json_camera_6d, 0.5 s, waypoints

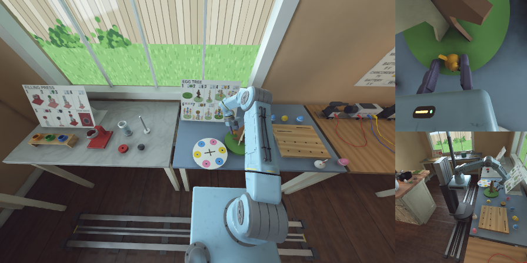R 241 5 913, 28 92 29, -89 36 -27, 41. Base. Head 2 53. Camera 776, 0 -61 -80
{"arm": {"position": [0.241, 0.005, 0.913], "rotation": [0.355, 0.180, -0.917, -0.891, 0.360, -0.275], "gripper": 0.041}, "base": [0.000, 0.000, 0.000], "head": [0.035, 0.920]}

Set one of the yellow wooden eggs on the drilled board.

{"arm": {"position": [0.258, -0.038, 0.876], "rotation": [0.408, 0.162, -0.898, -0.858, 0.405, -0.317], "gripper": 0.052}, "base": [0.000, 0.000, 0.000], "head": [0.034, 0.920]}
